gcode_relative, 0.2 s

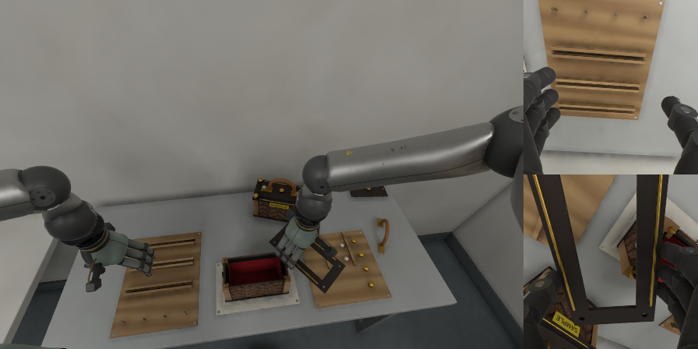R 448 -68 171, 3 3 -100, -77 63 0, 95, tips 0 -59 145, 23 54 146, 0 54 147, -23 54 147. L 335 384 202, 0 0 -100, -22 98 0, 105, tips 0 62 145, 23 -61 146, 0 -61 146, -23 -61 147. Base. Camera 133 10 828, 66 6 -75, 9 -100 0

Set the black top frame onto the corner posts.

T1 G91 G1 X-10.1 Y23.3 Z0.2 A-0.1 B0.5 C8.1 S80.1
T2 G91 G1 X0.0 Y0.0 Z0.0 A0.0 B0.0 C0.0 S105.7
